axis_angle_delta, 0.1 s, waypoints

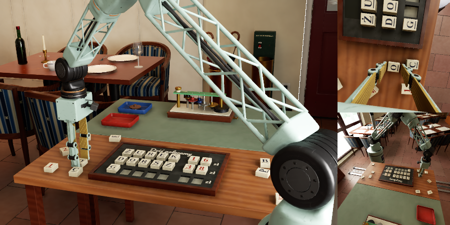R 825 -386 32, 0 0 -100, 3 100 0, 56. Base. Camera 79 854 690, 29 -90 -33, -95 -30 -2

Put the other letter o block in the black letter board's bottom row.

position: 0.0 0.0 0.1; gripper: 3.4
base: 0.1 0.0 0.0
